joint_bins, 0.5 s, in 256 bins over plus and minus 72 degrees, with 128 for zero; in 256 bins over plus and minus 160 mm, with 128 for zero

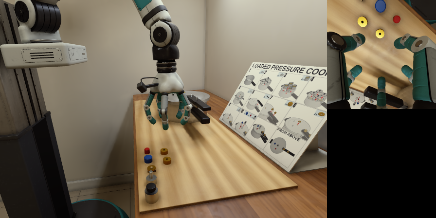R joints 33 44 108 0 29 -102, 482 -273 120, 0 0 -100, 35 94 0, 88, tips 0 -58 147, 46 -15 147, 30 41 147, -28 39 147, -47 -15 147. Torso joints 862. Base. Camera 375 -828 328, 16 94 -30, 98 -18 -4

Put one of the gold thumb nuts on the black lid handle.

133 139 126 128 120 107 81 128 142 128 115 132 128 120 117 128 134 120 128 141 132 128 128 128 128 128
